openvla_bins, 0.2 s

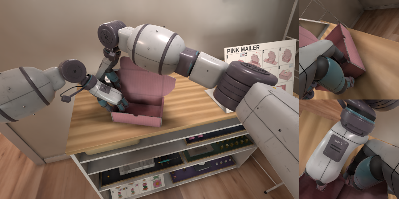R -151 -38 673, 38 69 62, -92 23 31, 0, tips 17 51 153, 30 60 153, 6 64 153. L -159 53 678, 1 60 80, -100 -5 6, 7, tips 22 -50 151, 30 -77 153, 6 -79 153. Base. Head 0 41. Camera 511, 0 -76 -66

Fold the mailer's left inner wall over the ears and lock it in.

128 128 128 128 128 128 0 128 128 128 128 128 128 128 128 128 128 128 128 128 128 128 0 128 128 128 128 128 128 129 129 128 128 128 128 128 128
